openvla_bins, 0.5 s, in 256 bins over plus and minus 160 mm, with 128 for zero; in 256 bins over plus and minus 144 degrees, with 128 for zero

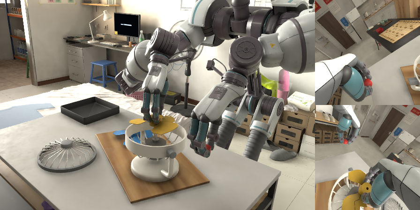R -6 33 956, -3 94 35, -37 32 -87, 31, tips 21 31 153, 34 82 155, 8 82 155. L 125 107 743, -3 94 35, 67 -24 71, 16, tips 21 -39 152, 33 -75 154, 8 -75 154. Camera 586, 3 -93 -36

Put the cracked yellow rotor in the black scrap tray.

87 100 182 128 134 130 34 129 132 126 128 126 128 128 126 127 128 128 128 128 128 128 3 128 128 128 128 128 128 128 128 128
